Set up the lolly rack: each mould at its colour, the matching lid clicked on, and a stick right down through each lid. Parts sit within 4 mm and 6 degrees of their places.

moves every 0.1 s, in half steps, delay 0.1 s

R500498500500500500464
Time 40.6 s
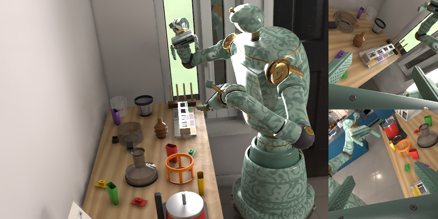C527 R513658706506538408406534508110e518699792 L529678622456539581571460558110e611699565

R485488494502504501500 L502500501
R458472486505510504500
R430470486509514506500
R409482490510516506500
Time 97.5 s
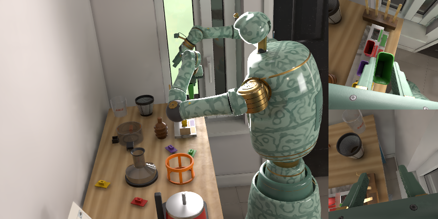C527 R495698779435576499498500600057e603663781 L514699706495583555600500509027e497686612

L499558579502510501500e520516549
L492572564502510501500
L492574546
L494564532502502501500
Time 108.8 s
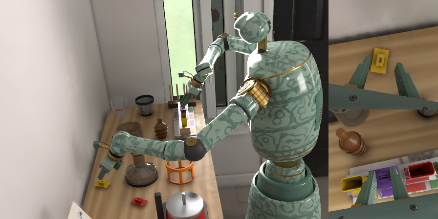C527 R502725699444583499498500600025e567667762 L413739587448583522539500592044e510694552

R500508500
R502508501
R502508501
R500512500
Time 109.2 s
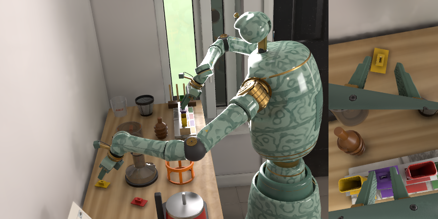C527 R502726699443582499498500600025e567668762 L413739587448583522539500592044e510694552

R500516500499500497500
R500518500
R500518500
hold
hold
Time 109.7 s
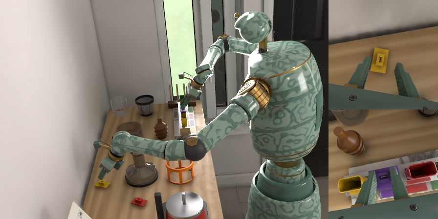C527 R502726699443582499498500600025e567668762 L413739587448583522539500592044e510694552

R502510501 L488520502501496498486
R502502501499502497512 L477538504499494497500
R502500501e498492499 L477538504498496499500
R501498498500500500500 L486530503499498502500
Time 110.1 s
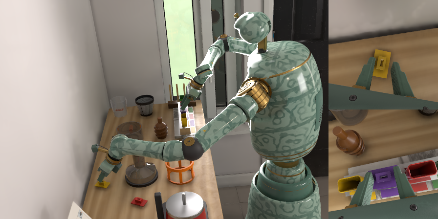C527 R501727699444583499499501600037e567668762 L410745588449584521537499593030e508696556

R503496497 L494522500
L496516500
L497510501
hold
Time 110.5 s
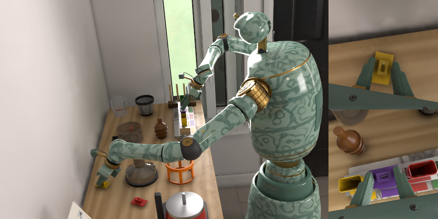C527 R502726699444583499499500600037e566667762 L408750588448583521537500593030e507698560

hold
L502498501500500500479
hold
hold
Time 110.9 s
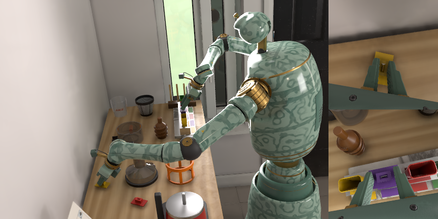C527 R502726699444583499499500600037e566667762 L408750588448583520537500593015e507698560

hold
L500500500500500500494
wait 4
R509476499500496500500 L502466505500506500500
R518454498500492500500 L506432513500512500500
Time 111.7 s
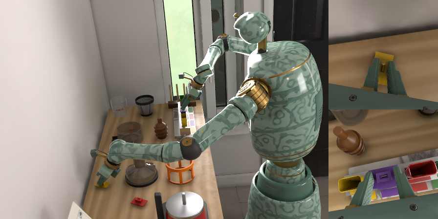C527 R502726699444583499499501600037e566667762 L408750588448583520537500593015e507698561

R530450499499482502500 L511416532500516500500
R537458498499474502500 L516418553500522500500
R540464496499470502500 L522428569500524500500
R540466496499472502500 L528436576501524498500
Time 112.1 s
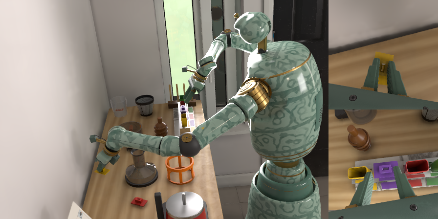C527 R508717698444582492486500599037e572663767 L410734595451583527548500588015e506692558

R540466496500478500500 L537448581501524498500
R535470499500486500500 L544456586500526500500
R522482500 L550468586500526500500
L555476584503524499500
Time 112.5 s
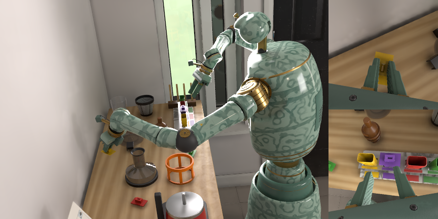C527 R516709698445581482469500595037e581659772 L419721615458583536565500576015e504688560

L562486582503524499500
L569494581500524500500
L573504576500526500500
L578512569501526498500
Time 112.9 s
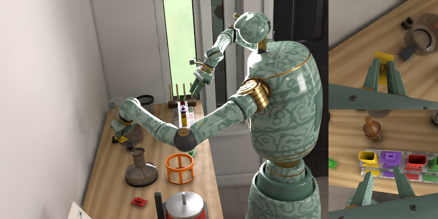C527 R517709698445582482469500595037e581659772 L431719631464583542576500565015e503689561

L580524564501524498500
L581532557501524498500
L578542552503524499500
L573552548503524499500
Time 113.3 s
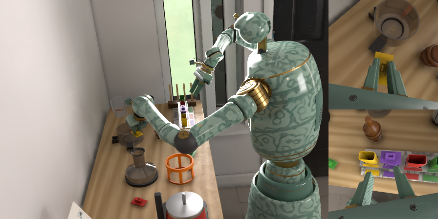C527 R517709698445582482469500595037e581659772 L448724646473583548587500549015e504692562

L556558539500516500500
L533554530500508500500
L515534517
hold
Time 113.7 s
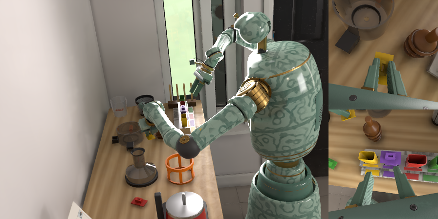C527 R517709698445582482469500595037e581659772 L460737655479583551593500538015e506700564

hold
hold
hold
B499500501
B491497511
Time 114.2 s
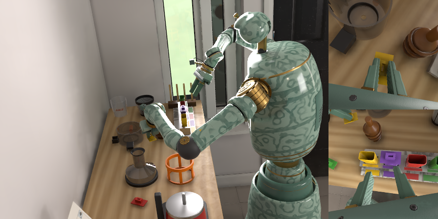C527 R517709698445582482469500595037e581659772 L461738655479583551593500538015e506700564

B477491528
B464485544
B458480553
B461481550
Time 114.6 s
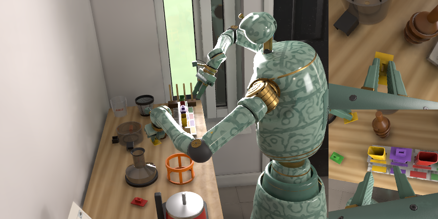C527 R522709690447582478462500593037e581659768 L469738643476583550590499544015e521700555

B471488534
B487495515
hold
hold
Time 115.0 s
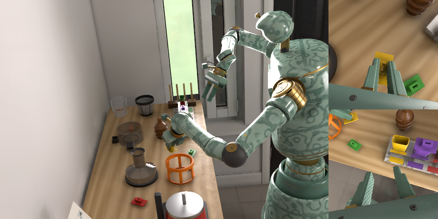C527 R532708679449581472452500588037e580659764 L484737627470583547584500554015e545700545

hold
hold
hold
hold
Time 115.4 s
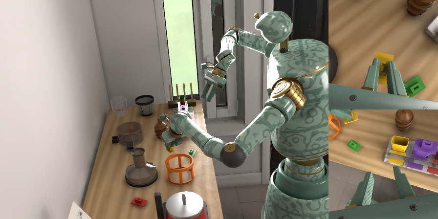C527 R531709679449581472453500588037e580659764 L483737627470583547584500554015e544700545

hold
hold
L523474511500510500500
L547450527500520500500
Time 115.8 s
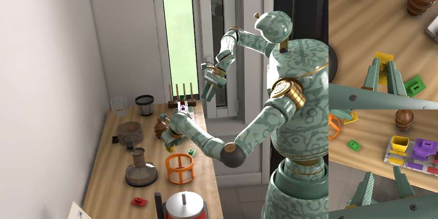C527 R531709679449582472453500588037e580659764 L483737627470583547584500554015e544700545

L564446545500526500500
L574454559500528500500
L575462572500530500500
L567468580500530500500
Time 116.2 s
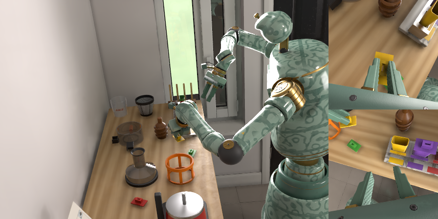C527 R531709679449582472453500588037e580659764 L496727636479583551592500538015e542696546

L557472589500528500500
L546476596500528500500
L532480599500530500500
L520484598500528500500
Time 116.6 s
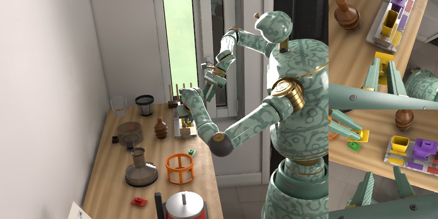C527 R531709679449582472453500588037e580659764 L509721658492583554599500514015e533694564

L508496589502518501500
L499506573502508501500
L498506542
hold
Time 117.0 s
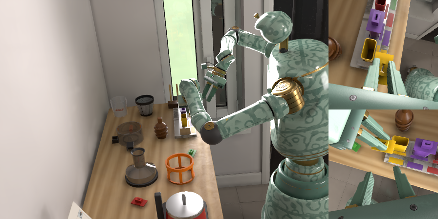C527 R531709679449582472453500588037e580659764 L511720675499583555600500502015e529693578

hold
hold
hold
hold
L476504516
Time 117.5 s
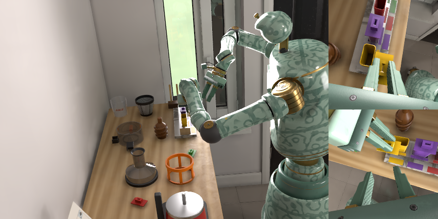C527 R531709679449582472453500588037e580659764 L511721677499583556600500502015e529694579

L453510531500502500500
L459514529
L474514518
L489512506
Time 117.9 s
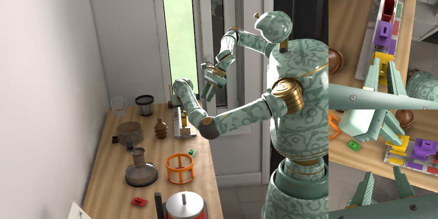C527 R531709680449582472453500588037e580659764 L504723682500583555600499501015e529693585

L497512501
L500510500
L500508500
L502510501498500499500
